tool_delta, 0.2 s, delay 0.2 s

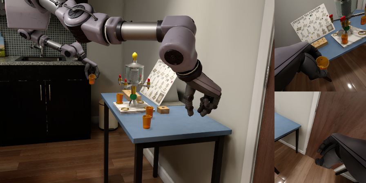R 177 203 697, -5 96 26, 94 -4 34, 19, tips 14 30 125, 22 64 125, 5 63 125, -11 40 66, -27 38 60. L -296 286 1695, 6 98 -16, -95 0 -32, 34, tips 15 -21 124, 23 -71 125, 5 -70 125, -12 -42 56, -28 -39 51. Base. Camera 440, 1 21 98, 100 -3 0

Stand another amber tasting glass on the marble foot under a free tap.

R499499500500500500500 L501501500500500500485t501488497i499507499m500505499r500501500l500500500 B527597501
